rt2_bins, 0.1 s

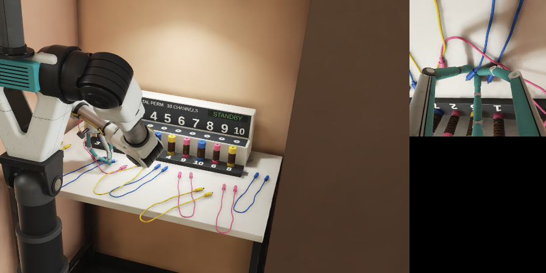R 514 39 10, 17 -20 -96, 66 75 -4, 9, tips 0 -19 199, 3 3 198, -8 4 200. Base. Camera -886 -646 864, 88 19 -43, 25 -97 8

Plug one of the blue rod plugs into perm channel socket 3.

0 128 128 128 128 128 128 255 128 135 126 121 124 124 136 123 124 128 128 128
